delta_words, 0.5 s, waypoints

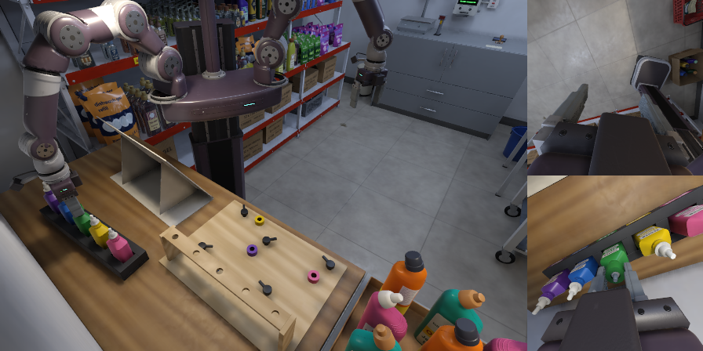R -555 621 597, 0 100 0, 65 0 -76, 33. L 384 466 1007, 0 100 0, -93 0 -36, 94. Base. Camera 762, 0 64 77, 100 -1 0

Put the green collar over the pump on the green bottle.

R down 8 away 2 cw 46 close 33 L right 0 B499500500
